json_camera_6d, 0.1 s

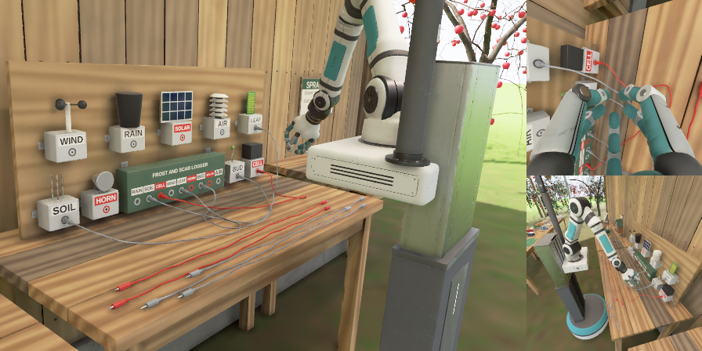R 116 -110 1699, -37 58 73, -11 75 -65, 30, tips 0 -23 146, 22 -7 146, 14 19 147, -13 18 147, -21 -7 146. Base. Camera 514, 6 -97 -25
{"arm": {"position": [0.116, -0.110, 1.699], "rotation": [0.922, 0.324, 0.211, -0.115, 0.751, -0.650], "gripper": 0.030, "thumb": [0.000, -0.023, 0.146], "index": [0.022, -0.007, 0.146], "middle": [0.014, 0.019, 0.147], "ring": [-0.013, 0.018, 0.147], "little": [-0.021, -0.007, 0.146]}, "base": [0.000, 0.000, 0.000]}

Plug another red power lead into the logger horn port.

{"arm": {"position": [0.130, -0.075, 1.669], "rotation": [0.935, 0.353, -0.015, -0.246, 0.621, -0.744], "gripper": 0.029, "thumb": [0.000, -0.023, 0.146], "index": [0.022, -0.006, 0.146], "middle": [0.013, 0.018, 0.146], "ring": [-0.013, 0.019, 0.146], "little": [-0.021, -0.007, 0.146]}, "base": [0.000, 0.000, 0.000]}
